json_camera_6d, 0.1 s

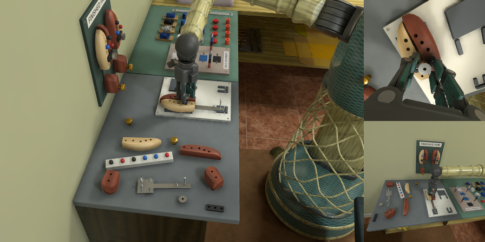R 16 -108 1330, -1 70 72, 76 -46 46, 35. Base. Camera 953, 2 -70 -71
{"arm": {"position": [0.016, -0.108, 1.330], "rotation": [-0.652, -0.548, 0.524, 0.758, -0.461, 0.462], "gripper": 0.035}, "base": [0.000, 0.000, 0.000]}

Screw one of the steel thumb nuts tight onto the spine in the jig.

{"arm": {"position": [0.016, -0.108, 1.330], "rotation": [-0.911, -0.299, 0.284, 0.412, -0.645, 0.643], "gripper": 0.035}, "base": [0.000, 0.000, 0.000]}
